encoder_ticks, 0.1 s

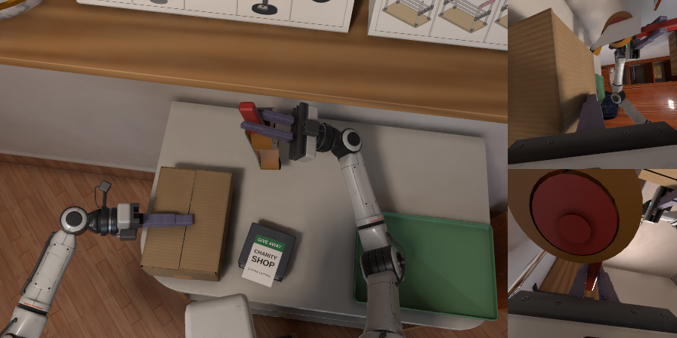R joints 45 23 -19 62 141 -69 88, 618 -112 321, 21 89 41, -96 27 -9, 22. L joints 43 44 -49 84 130 -68 8, 470 69 127, -9 -96 -28, -3 -28 96, 0. Torso joints 303. Base. Camera 124 -26 1239, 37 -8 -92, -19 -98 1
2556,2307,1832,2748,3657,1261,3045,22,2542,2544,1486,3006,3529,1276,2134,0,303,0,0,2048

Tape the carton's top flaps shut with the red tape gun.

2592,2167,1877,2654,3643,1225,2960,0,2543,2543,1481,3006,3519,1281,2139,0,301,0,0,2048
